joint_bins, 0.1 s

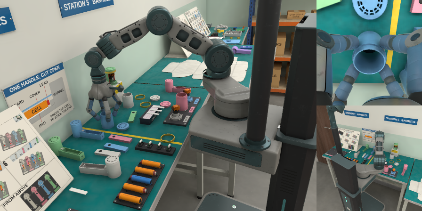R joints 46 -80 47 74 0 58 -22, 574 149 55, 0 0 -100, 56 83 0, 52, tips 0 -35 157, 36 0 156, 0 35 157, -35 0 157. Torso joints 573. Base. Camera -200 849 592, 51 -73 -45, -84 -54 -8

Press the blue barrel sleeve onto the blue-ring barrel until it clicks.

128 128 127 128 128 128 128 54 128 134 126 119 128 124 128 119 124 137 128 124 128 128 128 128
